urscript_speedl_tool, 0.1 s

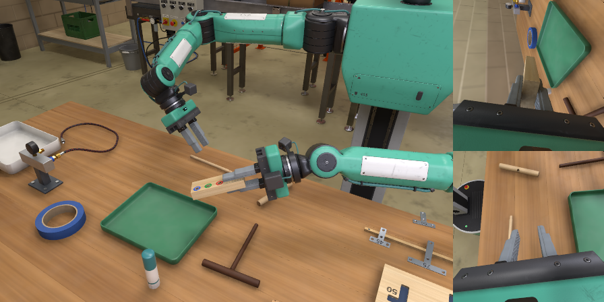R -75 508 801, 54 79 -30, -41 -6 -91, 32. L 5 473 587, -96 26 -4, 27 95 -13, 20. Camera 618, 0 55 83, 100 1 0

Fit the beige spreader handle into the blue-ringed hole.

speedl(in_tool([-0.167, -0.138, -0.010, -0.12, 0.19, 0.42]), a=5) # right
rq_move(180) # right
speedl(in_tool([0.000, 0.000, 0.000, 0.00, 0.00, 0.00]), a=5) # left
rq_move(254) # left
